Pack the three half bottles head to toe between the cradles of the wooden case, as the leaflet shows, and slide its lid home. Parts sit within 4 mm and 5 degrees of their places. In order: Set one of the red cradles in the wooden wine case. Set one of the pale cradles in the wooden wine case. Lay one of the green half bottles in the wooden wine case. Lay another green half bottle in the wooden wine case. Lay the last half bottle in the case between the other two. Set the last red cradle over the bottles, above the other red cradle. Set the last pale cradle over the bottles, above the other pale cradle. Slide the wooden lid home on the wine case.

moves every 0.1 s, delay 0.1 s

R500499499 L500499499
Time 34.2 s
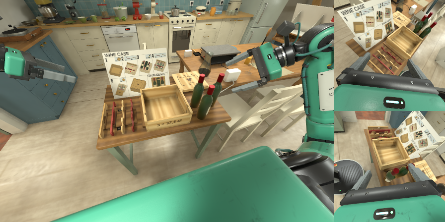C550 R558564342427564525500464593110e641600287 L410557340554566553573496431110e345582250 E483549

B499496499
B496485497
B492471494
B488458491
R507501499 B486449489
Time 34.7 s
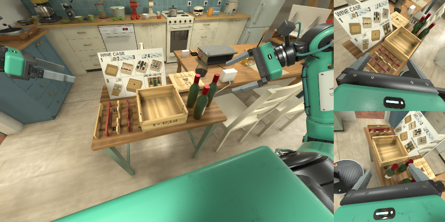C550 R559563341427564525500464593110e640600287 L411558340554565553573495431110e344582250 E483549

B484444489
B484443489
B485446489
B487454490
B490465492
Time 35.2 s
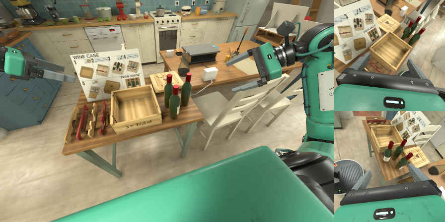C550 R558564342427564525501464593110e640600286 L410557340554566553573496431110e344582250 E483549

B494478495
hold
hold
hold
hold
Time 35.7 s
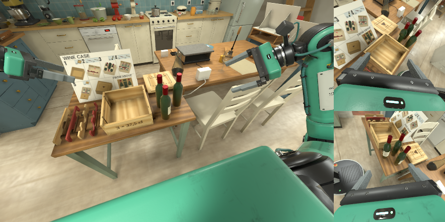C550 R558564342427564525500464593110e641600287 L410558340554566553573496431110e345583250 E483549

hold
hold
hold
hold
E506499
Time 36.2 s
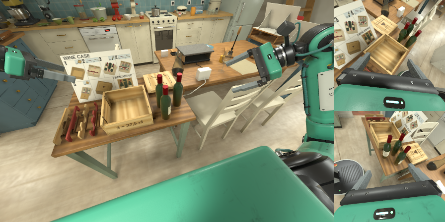C550 R558564342427564525500464593110e641600287 L410557340554566553573496431110e345582250 E483549

E526497
E555493
E579490
E585488
E568491
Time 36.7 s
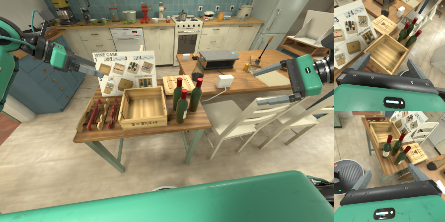C548 R582564325434564540521464591110e650601253 L437558357564566539555496417110e354583284 E496548

hold
hold
hold
hold
hold
hold
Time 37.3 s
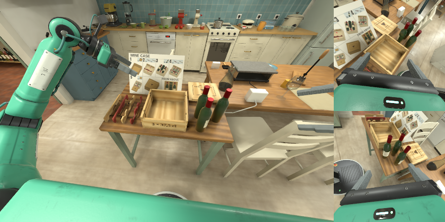C546 R598565307443564552538464585110e652601224 L462559365571566527539496408110e366584309 E507546

hold
R483516510502503509495 L495520508497490503486
R466534522503506519491 L490542518493480506472
R457542528504507524500 L487552522491476508500
R459540527505507523495 L486550522492476508485
R459541526505507523500 L486551521492476508500
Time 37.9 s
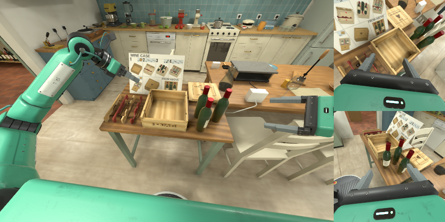C546 R583580318432542560555474579096e638625223 L458578374552576538566492426068e365586307 E507546

R459541526504507524495 L486551520492476508486
R459542527504507524500 L486551520492476508500
R461540526504507522500 L487550520492476508486
R468533521504507519500 L487550519492476508500
R475526516503505515497 L487548518492476508493
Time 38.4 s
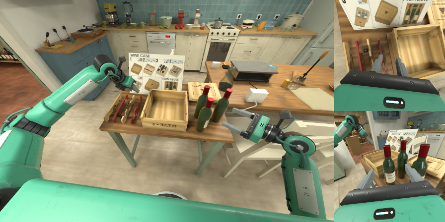C546 R563601332430508571571494571091e605651218 L451606386522588542593494463040e370592310 E507546

R485517510502503509500 L489539514493480506500
R492509505501502505500 L493530511495485505500
R497504501 L495518506497491504500
L498509502499495502500
L499503501
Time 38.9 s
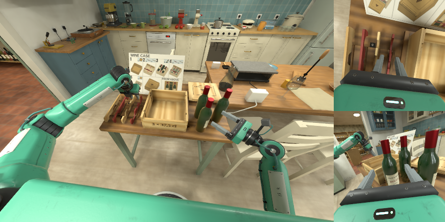C546 R558606335432500573573500568088e596655216 L447621392505593537599500487033e376596313 E507546

L500500500500499500497
hold
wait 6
R501498498 L501498498
hold
hold
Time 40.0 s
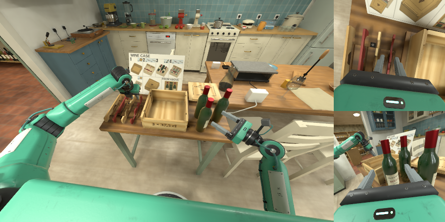C546 R559605335432500573573500568088e596655216 L447621392505593537599500488030e376596313 E507546

hold
L504519496500500500496
L508537493500501500492
L506537494
L502525497
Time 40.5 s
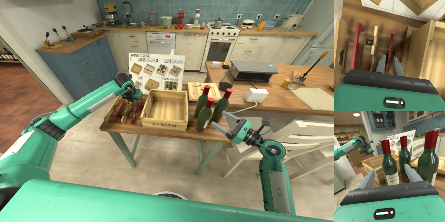C546 R559605335432500573573500568088e596655216 L450632390505593537599500487022e377601311 E507546

L500512498
hold
L500499499
L500499499500500500478
hold
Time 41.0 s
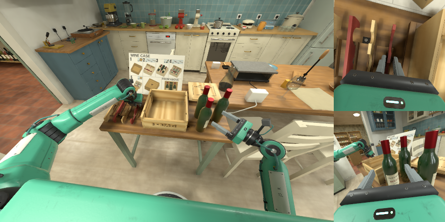C546 R559605335432500573573500568088e596655216 L450636390505593537599500487013e377602310 E507546

hold
L501499499
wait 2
L501483499
L501465500
L501448500
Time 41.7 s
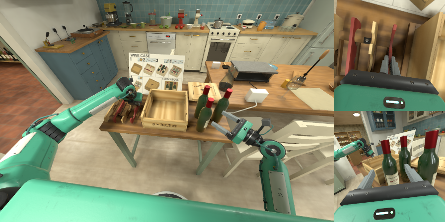C546 R559605335432500573573500568088e596655216 L450629390505593537599500487007e377600312 E507546

L502443498500501500500
L509451494500506500500
L518466489500513500500
L527482484500522501500
L533492480500527501500
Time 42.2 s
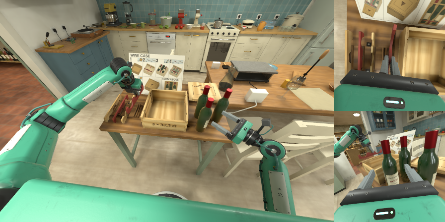C546 R559605335432500573573500568088e596655216 L455609387510593537596500474007e378592316 E507546

L536498478499529500500
L537499477499529499500
L536499477500529499500
L536499476500529500500
L535499477500528500500
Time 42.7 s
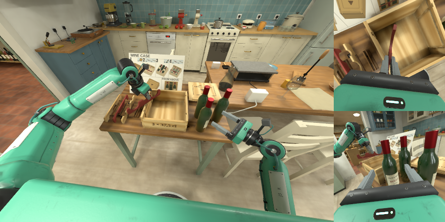C546 R559605335432500573573500568088e596655216 L476608374528593525565500424007e384593320 E507546

L534499477500528500500
L534499477499529500500
L535499476499529500500
L534499477500528500500
L532499477500527500500
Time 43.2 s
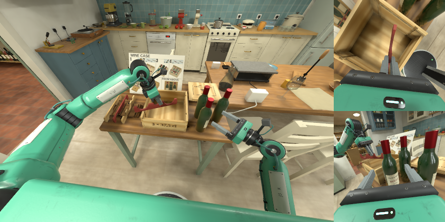C546 R559605335432500573573500568088e596655216 L494608362536593507518500402007e395594326 E507546

L527499480500523499500
L520499485500518499500
L512500491500511500500
L506500494500506500500
L503499497500503500500
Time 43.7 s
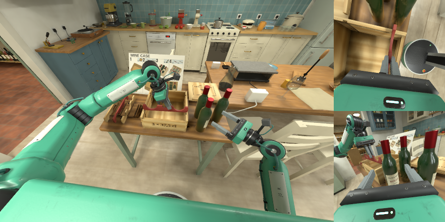C546 R559605335432500573573500568088e596655216 L504608355537593496489500401007e402594329 E507546

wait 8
L499499499
hold
hold
hold
L498503499
L497506500
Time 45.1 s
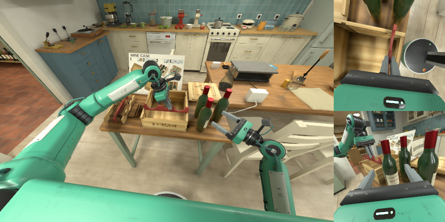C546 R559605335432500573573500568088e596655216 L504608355537593496488500401007e402594329 E507546

L496507501
L496507502500501500500
L498510501
L499513499
L499514499
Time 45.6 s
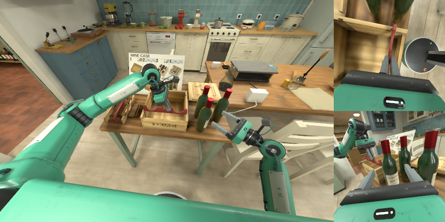C546 R559605335432500573573500568088e596655216 L503613356537593495487500401007e401597327 E507546

L499516498
L500520498
L500524498
L499527498
L499529498
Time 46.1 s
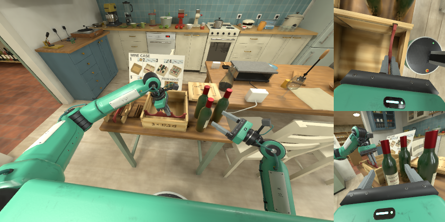C546 R559605335432500573573500568088e596655216 L502624356537593495487500401007e399602325 E507546

L499527498
L500523498
L500517498
L500511498
L499506498
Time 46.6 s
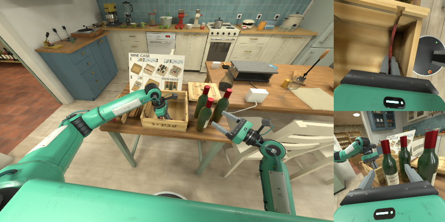C546 R559605335432500573573500568088e596655216 L502636356537593495487500401007e399606322 E507546

L499505498
hold
hold
L499504498499500500516
L499503498
L500501499
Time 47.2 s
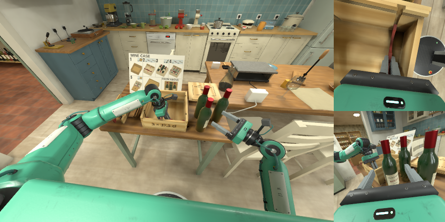C546 R559606335432500573573500568088e596655216 L502636356537593495487500401013e398606322 E507546

L500493499
L500472499
L499450500500500500503
L497444502500497500500
L492455505500493501500e501483508
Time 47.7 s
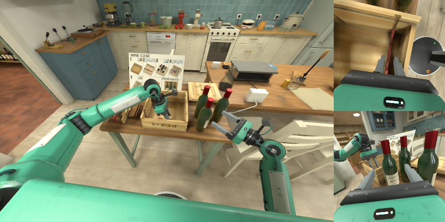C546 R559605335432500573573500568088e596655216 L502623356538593495488500401026e399599326 E507546

L481469511500486501500e492488501
L471483517499480501500
L464493521499475501500
L463498521499473501500
L463500522499473502500
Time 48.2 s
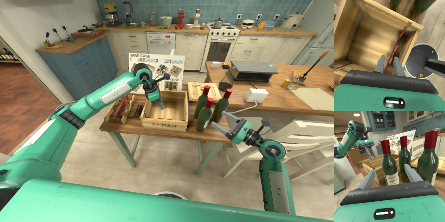C546 R559606335432500573573500568088e596655216 L491612363536593505516499401026e393596324 E507546

L464499521499474502500
L463499521499473502500
L462499521499473502503
L462500522499473502500
L462500521499473502500
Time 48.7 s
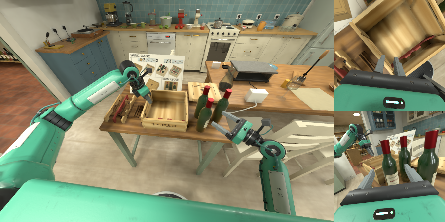C546 R559606335432500573573500568088e596655216 L471612375527595518562498422028e382593319 E507546

L459501522499472502500
L458502523500472502500
L457506523500473502500
L458509522499475502500
L464510519499479501500
